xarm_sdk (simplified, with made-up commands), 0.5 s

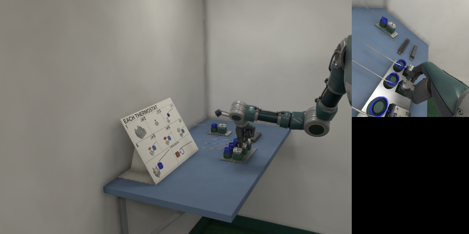R 429 -503 59, 1 -5 -100, -32 -95 4, 20, tips 15 28 124, 24 63 125, 6 64 124, -10 42 56, -22 42 51. Base. Camera 406 1097 642, 20 -94 -27, -98 -20 -5
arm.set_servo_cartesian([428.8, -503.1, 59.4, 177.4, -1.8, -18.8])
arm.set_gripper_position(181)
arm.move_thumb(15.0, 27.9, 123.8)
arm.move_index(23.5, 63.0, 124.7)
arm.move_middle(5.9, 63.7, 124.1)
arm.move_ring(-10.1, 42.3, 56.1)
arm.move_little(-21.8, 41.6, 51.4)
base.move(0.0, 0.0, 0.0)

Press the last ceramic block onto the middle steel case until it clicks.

arm.set_servo_cartesian([427.2, -501.8, 38.3, 177.6, -1.4, -18.8])
arm.set_gripper_position(48)
arm.move_thumb(18.8, 58.7, 111.8)
arm.move_index(21.6, 49.1, 119.8)
arm.move_middle(5.9, 49.7, 119.1)
arm.move_ring(-10.1, 43.3, 56.1)
arm.move_little(-21.4, 41.6, 51.4)
base.move(0.0, -0.2, 0.0)
